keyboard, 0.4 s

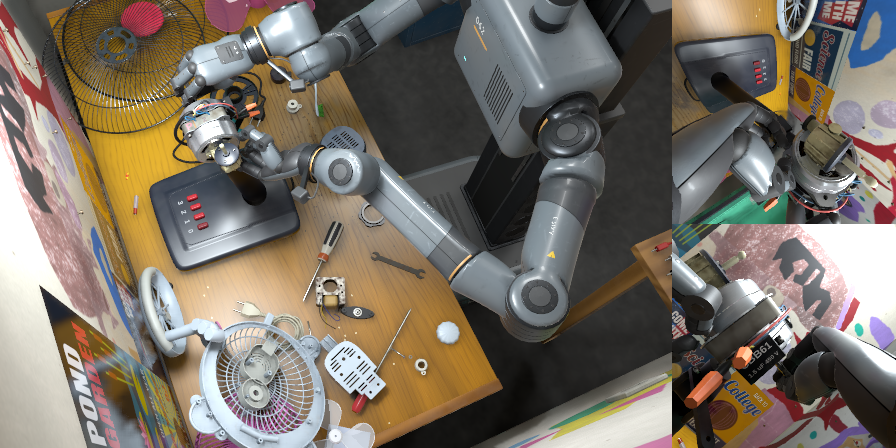R -220 993 639, -63 77 -11, -65 -61 -45, 0, tips 15 45 121, 24 50 124, 6 49 121, -14 43 56. L -135 1011 571, -80 -24 54, 30 -95 1, 5, tips 17 -31 107, 25 -62 109, 6 -44 75, -13 -40 67. Base. Camera 1384, 3 93 38, 100 -4 0

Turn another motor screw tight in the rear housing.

L> a1 f1 w2 e4 l6 x4 thumb 0 -3 0 index 0 6 -1
